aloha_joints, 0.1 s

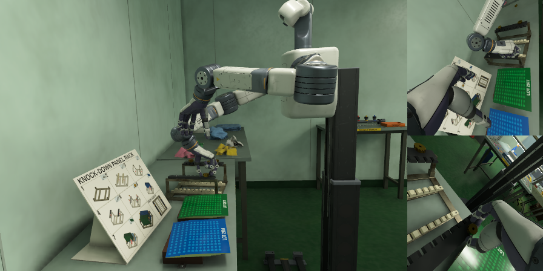R joints 69 -10 -98 41 99 -103 -147, 480 36 954, 1 0 -100, -94 -34 -1, 33, tips 15 23 124, 24 71 125, 7 71 125, -10 40 66, -22 39 59. L joints 55 77 -51 116 96 -61 -17, 477 293 1174, 0 0 -100, -64 77 0, 96, tips 15 12 123, 21 -106 124, 4 -106 125, -13 -107 122, -28 -104 102. Torso joints 873. Base. Camera 357 1312 1336, 10 -98 -16, -99 -9 -5
[0.957, 1.351, -0.895, 2.019, 1.668, -1.064, -0.292, 1.00, 0.015, 0.012, 0.123, 0.021, -0.106, 0.124, 0.004, -0.106, 0.125, -0.013, -0.107, 0.122, -0.028, -0.104, 0.102, 1.207, -0.172, -1.712, 0.720, 1.730, -1.795, -2.562, 0.35, 0.015, 0.023, 0.124, 0.024, 0.071, 0.125, 0.007, 0.071, 0.125, -0.010, 0.040, 0.066, -0.022, 0.039, 0.059, 0.873, 0.000, 0.000, 0.000]

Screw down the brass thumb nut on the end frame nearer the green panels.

[0.958, 1.350, -0.895, 2.019, 1.667, -1.065, -0.291, 1.00, 0.015, 0.012, 0.123, 0.021, -0.106, 0.124, 0.004, -0.106, 0.125, -0.013, -0.107, 0.122, -0.028, -0.104, 0.102, 1.207, -0.171, -1.713, 0.720, 1.729, -1.793, -2.560, 0.28, 0.015, 0.028, 0.124, 0.024, 0.067, 0.125, 0.007, 0.066, 0.125, -0.010, 0.040, 0.066, -0.022, 0.039, 0.059, 0.873, 0.000, 0.000, 0.000]
